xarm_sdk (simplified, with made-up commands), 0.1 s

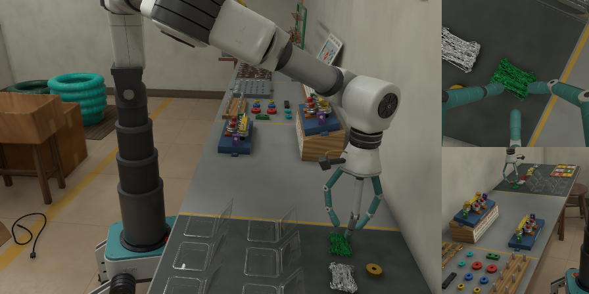R 483 -570 49, 0 0 -100, 43 90 0, 37, tips 0 -25 200, 22 13 200, -21 13 200. Base. Camera 102 -1157 544, 15 89 -42, 99 -16 0
arm.set_servo_cartesian([483.0, -570.2, 48.8, 179.9, -0.3, 154.6])
arm.set_gripper_position(180)
arm.move_thumb(0.0, -24.8, 199.7)
arm.move_index(22.0, 12.6, 199.7)
arm.move_middle(-21.4, 12.5, 199.6)
base.move(0.0, 0.0, 0.0)

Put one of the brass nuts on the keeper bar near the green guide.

arm.set_servo_cartesian([493.0, -633.0, 41.5, 180.2, 0.3, 150.9])
arm.set_gripper_position(182)
arm.move_thumb(0.0, -24.9, 199.7)
arm.move_index(22.1, 12.6, 199.6)
arm.move_middle(-21.6, 12.8, 199.6)
base.move(0.1, 0.2, 0.0)
